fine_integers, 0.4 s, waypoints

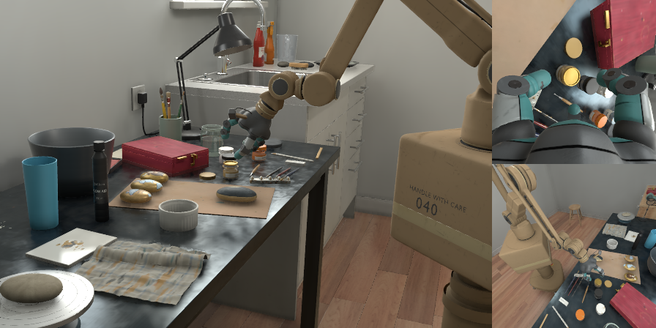R 454 -497 104, 37 -44 -82, -40 -87 29, 72, tips 0 -47 119, 40 23 120, -40 23 120. Camera 1178 902 504, -45 -85 -28, -89 46 3
45392,-49702,10387,26295,-4677,6472,7215,0,-4675,11926,4013,2317,11989,-4012,2317,11989

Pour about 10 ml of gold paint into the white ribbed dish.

45541,-50259,9914,26303,-4679,6468,6755,0,-4375,12026,3663,2117,11989,-3662,2117,11989
